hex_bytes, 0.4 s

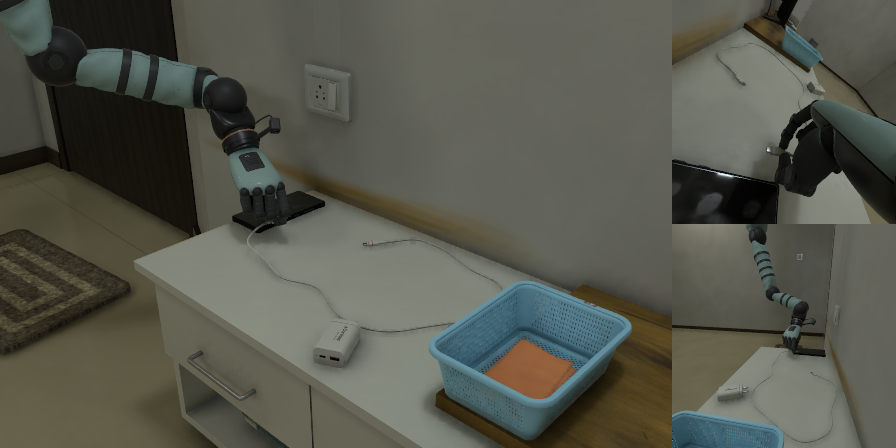R -124 542 1118, 5 100 -5, 48 -7 -87, 0, tips 14 35 108, 21 53 110, 5 45 63, -12 43 56, -28 40 51. Base. Camera 568, -1 44 90, 100 2 0

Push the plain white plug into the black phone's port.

4666277EC8038187B0FFD800800800800800800800800800800800800800800800800800800
